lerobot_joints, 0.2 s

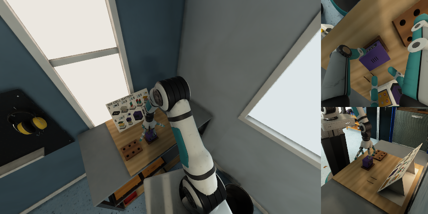R joints -14 38 109 1 34 -10, 549 129 945, -1 1 -100, 92 40 0, 76, tips 0 -46 146, 113 -36 129, 27 37 147, -27 38 146, -112 -36 130. Torso joints 790. Base. Camera 23 169 1739, 69 -17 -70, -23 -97 0
{"j1.pos": -14.3, "j2.pos": 37.6, "j3.pos": 108.7, "j4.pos": 1.3, "j5.pos": 33.7, "j6.pos": -10.2, "grip.pos": 48, "thumb_x.pos": 0.0, "thumb_y.pos": -45.9, "thumb_z.pos": 146.0, "index_x.pos": 112.6, "index_y.pos": -36.4, "index_z.pos": 129.3, "middle_x.pos": 26.7, "middle_y.pos": 37.2, "middle_z.pos": 146.9, "ring_x.pos": -27.0, "ring_y.pos": 37.7, "ring_z.pos": 146.1, "little_x.pos": -111.9, "little_y.pos": -36.5, "little_z.pos": 129.5, "t1.pos": 789.7, "forward.pos": 0.0, "left.pos": 0.0, "turn_left.pos": 0.0}

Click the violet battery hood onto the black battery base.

{"j1.pos": -15.4, "j2.pos": 30.9, "j3.pos": 113.9, "j4.pos": 0.0, "j5.pos": 35.2, "j6.pos": -8.0, "grip.pos": 48, "thumb_x.pos": 0.0, "thumb_y.pos": -46.0, "thumb_z.pos": 146.0, "index_x.pos": 113.0, "index_y.pos": -36.1, "index_z.pos": 129.3, "middle_x.pos": 26.8, "middle_y.pos": 37.3, "middle_z.pos": 146.4, "ring_x.pos": -26.8, "ring_y.pos": 37.5, "ring_z.pos": 146.0, "little_x.pos": -112.6, "little_y.pos": -36.6, "little_z.pos": 129.2, "t1.pos": 789.5, "forward.pos": 0.0, "left.pos": 0.0, "turn_left.pos": 0.0}
